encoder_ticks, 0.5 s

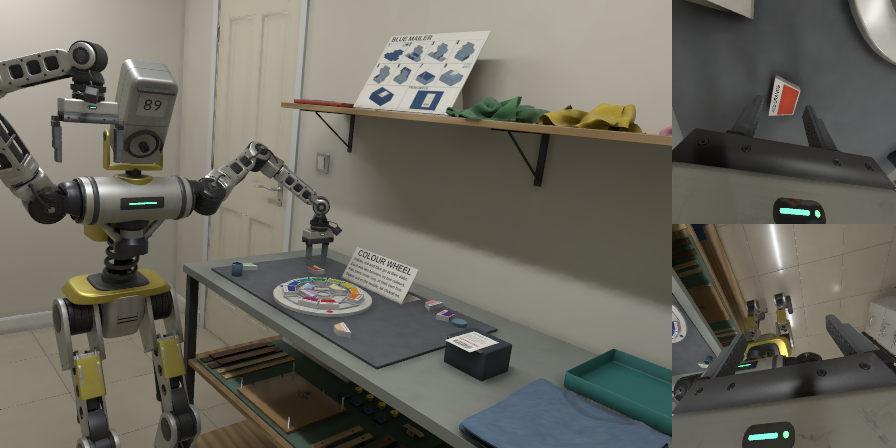R joints -8 144 54 96 -28 108 -132, 283 -190 450, 0 0 -100, 0 -100 0, 110. L joints 49 129 -97 87 -58 55 -55, 49 672 52, 0 0 -100, -3 -100 0, 56. Torso joints 385. Base. Camera 1523 -562 598, -73 65 -20, 65 76 9
1958,3687,2660,3138,1724,3272,547,110,2611,3511,946,3037,1390,2675,1420,56,385,0,0,2048

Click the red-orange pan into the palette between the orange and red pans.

1958,3687,2659,3139,1724,3273,547,110,2615,3487,919,3032,1388,2645,1431,56,385,0,0,2048
